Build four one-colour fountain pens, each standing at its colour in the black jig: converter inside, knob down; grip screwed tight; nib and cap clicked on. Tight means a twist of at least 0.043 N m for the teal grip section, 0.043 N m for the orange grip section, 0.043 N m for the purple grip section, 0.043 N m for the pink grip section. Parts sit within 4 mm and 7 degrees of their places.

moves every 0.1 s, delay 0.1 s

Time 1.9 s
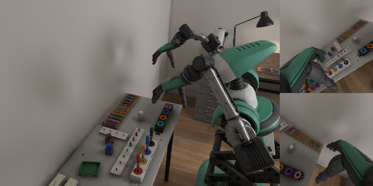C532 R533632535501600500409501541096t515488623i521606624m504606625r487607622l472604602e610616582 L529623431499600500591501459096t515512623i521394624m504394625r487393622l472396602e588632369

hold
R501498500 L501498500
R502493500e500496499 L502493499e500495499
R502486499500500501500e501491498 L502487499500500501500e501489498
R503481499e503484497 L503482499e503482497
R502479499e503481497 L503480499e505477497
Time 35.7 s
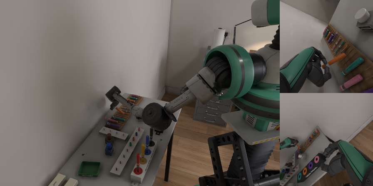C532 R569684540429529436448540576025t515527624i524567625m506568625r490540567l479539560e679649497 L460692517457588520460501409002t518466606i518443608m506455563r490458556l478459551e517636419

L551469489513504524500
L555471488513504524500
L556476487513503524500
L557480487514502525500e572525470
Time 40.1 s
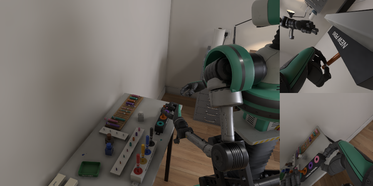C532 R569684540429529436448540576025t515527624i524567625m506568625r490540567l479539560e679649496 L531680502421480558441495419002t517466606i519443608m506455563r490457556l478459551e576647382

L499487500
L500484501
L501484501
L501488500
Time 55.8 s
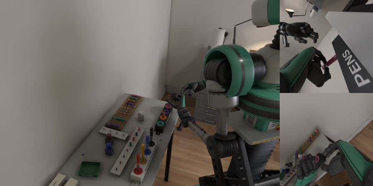C532 R569684540429529436448540576025t515527624i524567625m506568625r490540567l479539560e679648496 L542680529423470556441499419001t517466606i519443608m506455563r490457556l478458551e580658405

L500484500
L500484500
L500488500
L500492500
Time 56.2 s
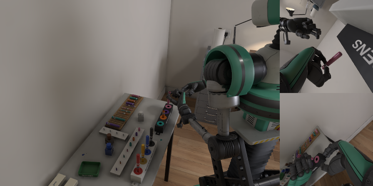C532 R569683540429529436448540576025t515527624i524567625m506568625r490540567l479539560e679648496 L541673529423470556441499419001t517466606i519443608m506455563r490457556l478458551e581657403

hold
hold
hold
L500502500501500499500
L500505500
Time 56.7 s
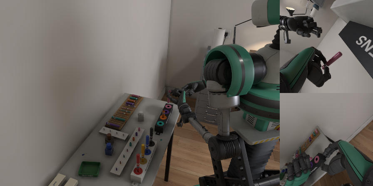C532 R569684540429529436448540576025t515527624i524567625m506568625r490540567l479539560e679648496 L541672529423470556441499419001t517466606i519443608m506455563r490457556l478458551e581657403

L500509500503500498500
L500513500504500497500
L500513499
L500512500502500498500
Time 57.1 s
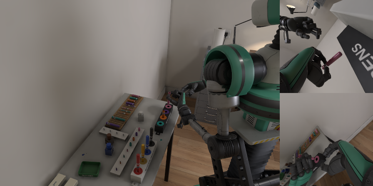C532 R569683540429529436448540576025t515527624i524567625m506568625r490540567l479539560e679648496 L541676529422470555441504419001t517466606i519443608m506455563r490457556l478458551e580658404

L500509500501500499500
L501508500
L500505500
L500503500
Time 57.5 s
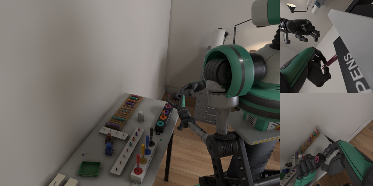C532 R569683540429529436448540576025t515527624i524567625m506568625r490540567l479539560e679648496 L541680529422470555441506419001t517466606i519443608m506455563r490457556l478458551e580658406

hold
hold
hold
L500503500
L500508500
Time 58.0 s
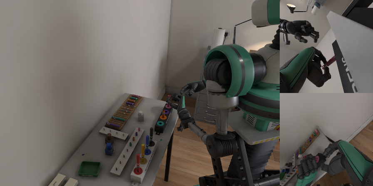C532 R569684540429529436448540576025t515527624i524567625m506568625r490540567l479539560e679648496 L541681529422470555442506419001t517466606i519443608m506455563r490457556l478458551e580658406

L500513500
L500516501500500501500
L500515500e494502506
L500510500
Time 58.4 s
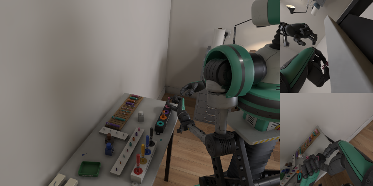C532 R569683540429529436448540576025t515527624i524567625m506568625r490540567l479539560e679648496 L542686529422470555441506419001t517466606i519443608m506455563r490457556l478458551e579659409

L500505500
Lt502491496i502511492
hold
hold
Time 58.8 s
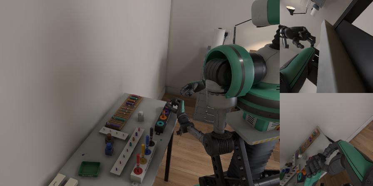C532 R569683540429529436448540576025t515527624i524567625m506568625r490540567l479539560e679648496 L542689529422470555441505419001t517466606i520444608m506455563r490457556l478458551e578660410

Lt500495498i496506496
Lt499500500i496501500
L500500500t499501500i498499501
Lt500502499i500498500
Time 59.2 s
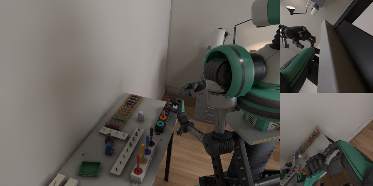C532 R569684540429529436448540576025t515527624i524567625m506568625r490540567l479539560e679648496 L542689529422470555441506419002t517466607i521443608m506455563r490457556l478458551e578660410

Lt500502499i500498499
Lt500503500i500497499
Lt499508501i498490500m500501504r500502504l500501503
Lt499512502i497486500m500500506
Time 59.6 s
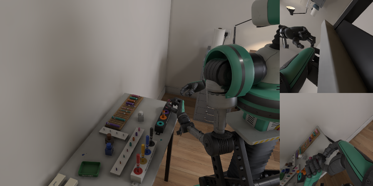C532 R569683540429529436448540576025t515527624i524567625m506568625r490540567l479539560e679648496 L542689529422470555441505419006t517469606i521440608m506455563r490457556l478458551e578660410

Lt498514502i496484500m500500506r500502507l501502506
Lt499509500i497489500m500500506r500500504l501501503
Lm500501505r500500504l500500502
Li499498500l500500502
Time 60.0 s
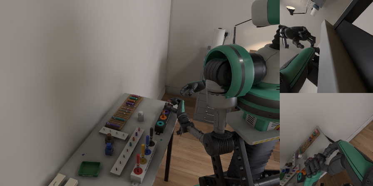C532 R569684540429529436448540576025t515527624i524567625m506568625r490540567l479539560e679648496 L542689529422470555441505419029t515484608i517423608m506456570r490459562l478460556e578660410

Lm500500502r500500502
Lr500500502
Ll501500502
Lr500501501
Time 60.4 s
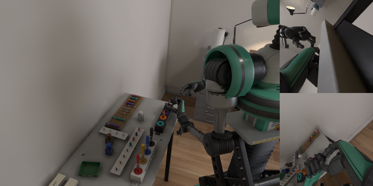C532 R569684540429529436448540576025t515527624i524567625m506568625r490540567l479539560e679648496 L542689529422470555441505419031t515485607i516421608m506457574r490459565l478460558e578660410

L500498500r500501501
L500496500
L500488499
L500478497500500499500
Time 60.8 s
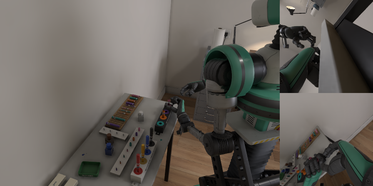C532 R569684540429529436448540576025t515527624i524567625m506568625r490540567l479539560e679648496 L542688529422470555441505419031t515485607i516421608m506456574r490460566l479460559e578659410

L498467493499501496500
L495459485497501492500l500501500
L488455477493502489500
L479457471488503488500
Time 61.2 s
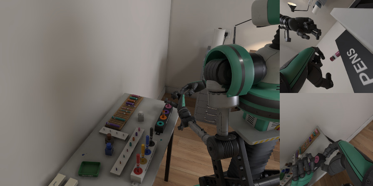C532 R569684540429529436448540576025t515527624i524567625m506568625r490540567l479539560e679648496 L540676526421476556441507419031t515485607i516421608m506456574r490460566l479461559e580657401

L470463469483505489500
L464472470479505491500
L460481472477504493500
L457490474477501492500e459484482
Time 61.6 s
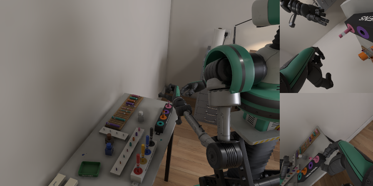C532 R569683540429529436448540576025t515527624i524567625m506568625r490540567l479539560e679648496 L529662514422502563437497422031t515485607i516421608m506456574r490460566l478461560e571649384

L457498478480496489500e469491494
L459503483485492485500e480500505
L460505486490488482500e486506511
L460506489494487480500e487508515
